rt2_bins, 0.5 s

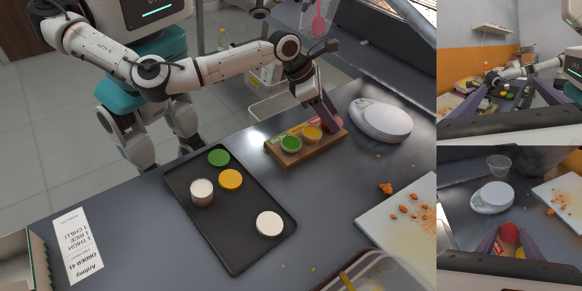R 659 161 62, 56 35 -75, 54 -84 0, 57. L 407 201 292, 22 -97 -12, -98 -22 3, 128. Base. Camera 804 -455 580, -44 48 -76, 73 69 1

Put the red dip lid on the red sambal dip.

0 128 128 128 128 128 128 111 128 128 128 128 128 128 0 128 128 128
